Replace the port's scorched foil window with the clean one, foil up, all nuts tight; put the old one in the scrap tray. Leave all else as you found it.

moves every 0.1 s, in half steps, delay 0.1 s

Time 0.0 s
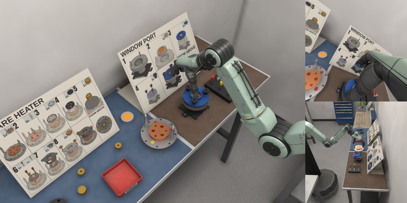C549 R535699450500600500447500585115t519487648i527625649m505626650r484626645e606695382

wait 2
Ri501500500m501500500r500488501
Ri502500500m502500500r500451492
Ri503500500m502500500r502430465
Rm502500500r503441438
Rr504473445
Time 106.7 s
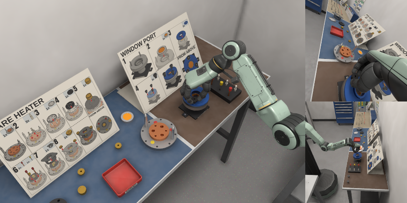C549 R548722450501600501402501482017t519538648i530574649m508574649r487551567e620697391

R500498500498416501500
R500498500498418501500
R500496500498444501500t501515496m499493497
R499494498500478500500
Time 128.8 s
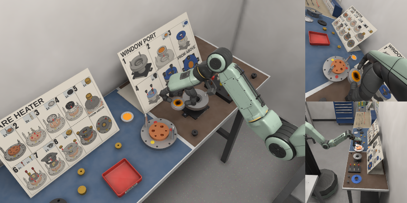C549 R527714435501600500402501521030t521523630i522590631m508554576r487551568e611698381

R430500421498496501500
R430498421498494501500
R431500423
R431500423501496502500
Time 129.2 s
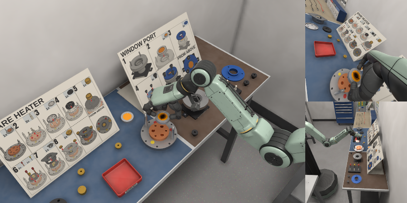C549 R512714418500600500402501518030t521523630i522590631m508554576r487551568e604697374

R432498421501496502500
R432498421500496500500
R431500423500496500500
R431500423499494503500
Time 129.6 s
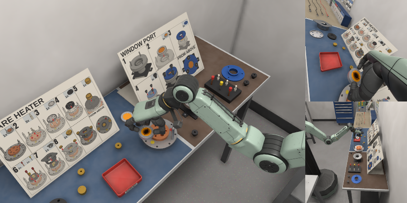C549 R496715401501600500401501515030t521523630i522590631m508554576r487551568e596695368

R431500423499494503500
R434506424501496502500
R442532434501496502500
R453562448
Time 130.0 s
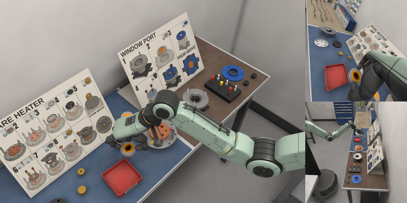C549 R481715384501600500401501511030t521523630i522590631m508554576r487551568e587690361

R471580469499496503500
R486582484499496503500
R498566496499496503500
R500542500
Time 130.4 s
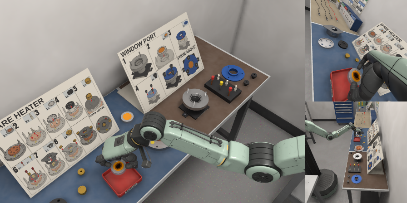C549 R473731376501600500400501508030t521523630i522590631m508554576r487551568e586689358

R501522502
R503510501
hold
hold
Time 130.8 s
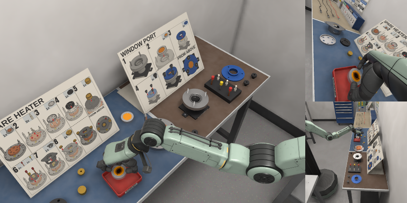C549 R473737375500600500400500507030t521523630i522590631m508554576r487551568e587690358

hold
hold
R500512500
R501528497502502499500
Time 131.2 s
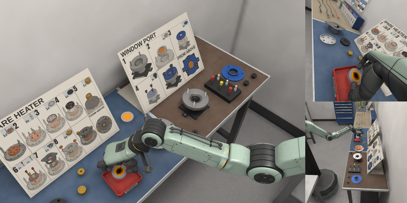C549 R473737376500600500400500507030t521523630i522590631m508554576r487551568e587690358

R501538497
R500540500500502500500
R500532500
R500520500
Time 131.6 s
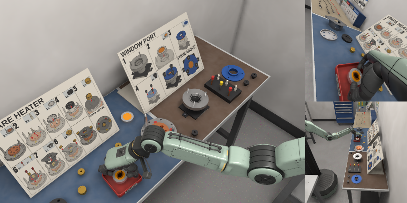C549 R474746375501600500400501509030t521523630i522590631m508554576r487551568e587691357

hold
hold
R502500499
hold
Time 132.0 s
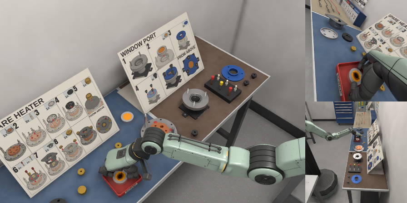C549 R474747375500600500400500509030t521523630i522590631m508554576r487551568e588691357

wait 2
R500498500t500503499i500497499
R500496500t500499500i500499500
R500494500t500499501i500501501
R500494500t499499502i500501502
R500494500t499498505i499503505m500499503r500499502
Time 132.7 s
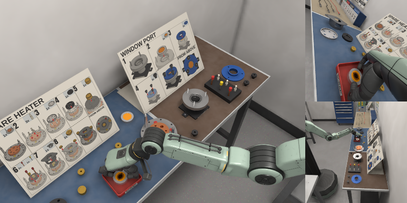C549 R474747375500600500400500509030t521522630i522590631m508554576r487551568e588691357

R500492500t498497506i498505508m500499507r500498506
R500492500m500500507r500497508
R501488502t499498503i499502503m500500507r500498508
R501478502t500498501m500500506r500499506
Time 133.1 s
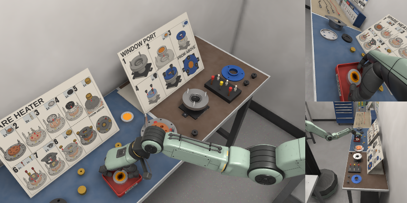C549 R474745375500600500400500509036t519519636i520595639m508553582r487549573e588691357

R500464500m500499505
R500438500500504500500
R500416504500506500500m500500502
R500406515500508500500
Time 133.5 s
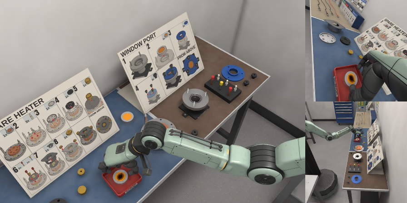C549 R474737376500600500401500510037t519517638i520595639m508552589r487548579e587691357

R502408530499510498500
R501428556499510498500
R501450581500510500500
R503474595499510498500
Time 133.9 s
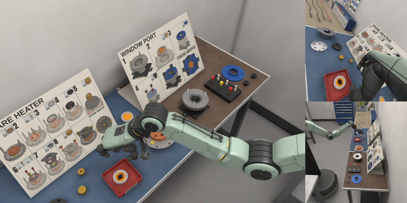C549 R474718382499600500401499517038t519517638i520595639m508553590r487548579e584687360

R501490602499510498500
R502498604500510500500
R504498603503510501500
R504496603503510501500
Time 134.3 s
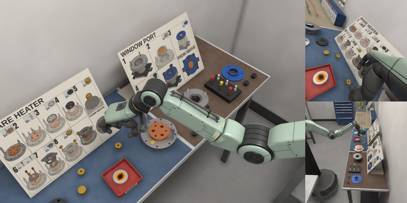C549 R474715404500600499403500524038t519517638i520595639m508553590r487548579e581681370

R502496604500510500500
R501496602500510500500
R501496602501510502500
R503498595503512501500
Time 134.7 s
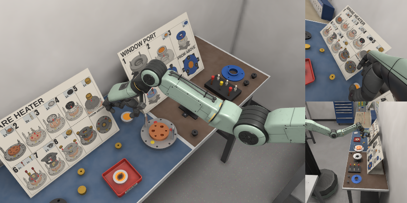C549 R475714424501600499405501530038t519517638i520595639m508553590r487548579e579672381

R503500586503512501500
R501504561501508502500
R501508537501506502500
R500508515
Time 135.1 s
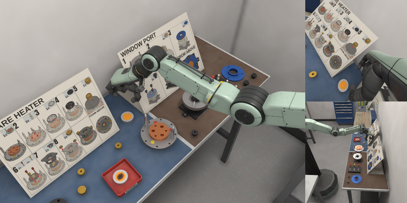C549 R476714445500600499408501538038t519517638i520595639m508553590r487548579e577662391

hold
hold
hold
R500502500
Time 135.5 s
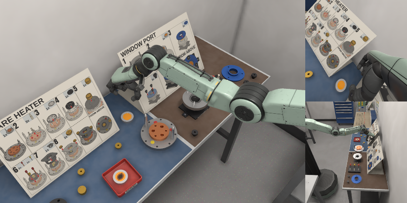C549 R476715447500600500408500540038t519517638i520595639m508553590r487548579e577661392

R500508500e499508498
R499522498e499522498
R499538498e500536500
R500550500e500542500
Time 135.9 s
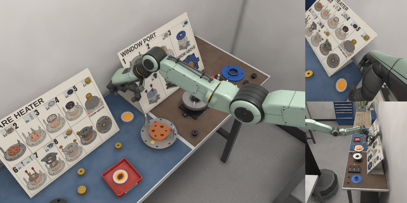C549 R476718447500600500408500540038t519517638i520595639m508553590r487548579e577663392

R501548502e500542500
R500542500e500540500
R500538500e500538500
R500536500e500538500
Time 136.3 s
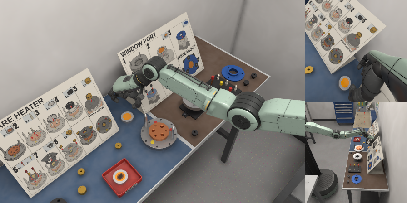C549 R476728447500600500408500540038t519517638i520595639m508553590r487548579e577672392

R500538500e500540500
R500538500e500540500
R500536500e500540500
R500526500e500540500
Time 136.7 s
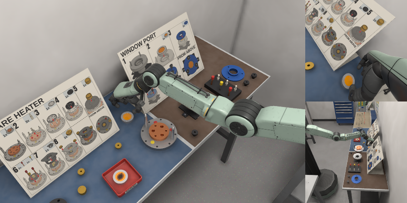C549 R476737447500600500408500540038t519517638i520595639m508553590r487548579e577680392

R500512500e500524500
hold
hold
R502502499
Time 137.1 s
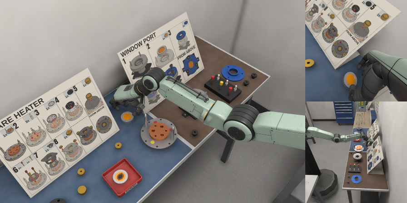C549 R475740447500600500408500540038t519517638i520595639m508553590r487548579e577686392

hold
hold
hold
hold
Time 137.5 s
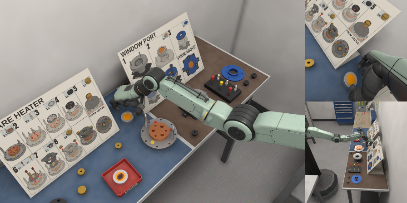C549 R476740447500600500408500540038t519517638i520595639m508553590r487548579e577686392

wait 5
R501510497
R503520497
R503530497
R501532497
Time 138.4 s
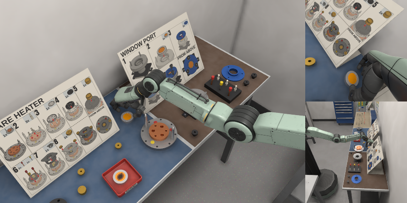C549 R476743447500600500408500540038t519517638i520595639m508553590r487548579e577687391

R501528497
R501518497t501502497i501498497
R502510499t502505492i502495492
R500504500t502505492i502495492
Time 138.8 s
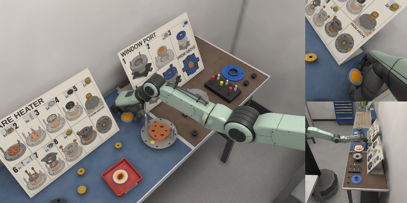C549 R476749446500600500408500540036t520518636i520594637m508553590r487548579e577687391

R500502500t502505495i501496495
R500504500t500500503i500500502
Rt499502503i499498502m500500498r500501498
R500508500i500498502m500499496r500500497
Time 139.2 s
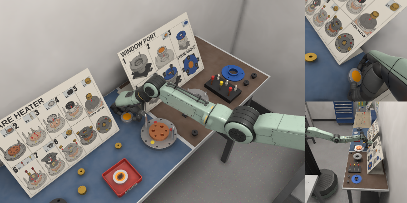C549 R476749446500600500408500540031t521522631i522591633m508553590r487548579e577687391

Rt500503499i500496499r500500496
Rm500500496r500500497
Rm500500496r500501497
hold
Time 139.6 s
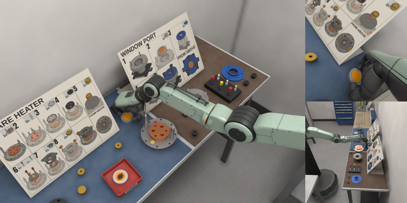C549 R476749446500600500408500540030t521522632i521590633m508552585r487549575e577687391

hold
R502500499m500501498r500501499
R502494499
hold
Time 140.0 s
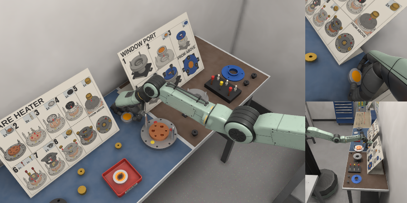C549 R476749446500600500408500540030t521522632i521590633m508553581r487550573e577687391

Rr500500499
Ri500498499
hold
R500500500
R500492500e500490500
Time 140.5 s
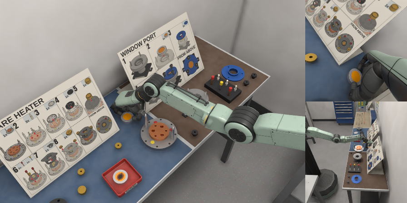C549 R476748446500600500408500540029t521523631i522589633m508553581r487550572e577687391

R500478500e500476500
R500460500t500503499e500462500
R500448500t500504499i500497499m500500499r500500499e500456500
R500442500m500500498r500501498e500456500
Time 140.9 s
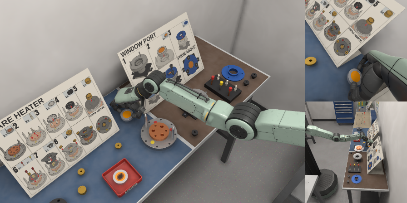C549 R476742446500600500408500540029t521523631i522589632m508553581r487550572e577683391

R500450500t501505499i501495499m500500497r500501497e500458500
R500458500m500501497e500458500
R500460500m500501497r500501498e500458500
R500460500e500458500
